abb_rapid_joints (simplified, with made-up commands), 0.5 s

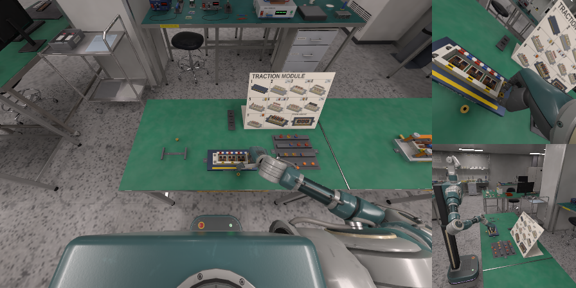R joints 6 57 -48 126 4 -62 66, 394 -169 42, 4 2 -100, 100 1 4, 2, tips 15 35 125, 16 60 126, 7 44 69, -10 41 61, -22 40 55. Torso joints 786. Base. Head 0 60. Camera 118 -4 690, 50 0 -87, 0 -100 0
MoveAbsJ [6.2,56.6,-48.3,125.9,4.3,-62.3,66.4], v10, fine, tool0;
g_MoveTo 1.9;
Set_thumb [14.9,35.2,124.7];
Set_index [15.7,60.4,126.0];
Set_middle [6.7,43.8,68.9];
Set_ring [-10.3,41.3,60.5];
Set_little [-21.8,40.3,54.9];
Set_torso [785.5];
Set_base [0.0,0.0,0.0];
Set_head [0.1,60.2];

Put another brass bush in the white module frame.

g_MoveTo 3.6;
Set_thumb [14.9,34.0,124.8];
Set_index [15.7,61.3,126.0];
Set_middle [6.7,43.8,69.7];
Set_ring [-10.0,41.0,61.0];
Set_little [-21.4,39.7,55.5];
Set_base [0.1,0.2,0.0];
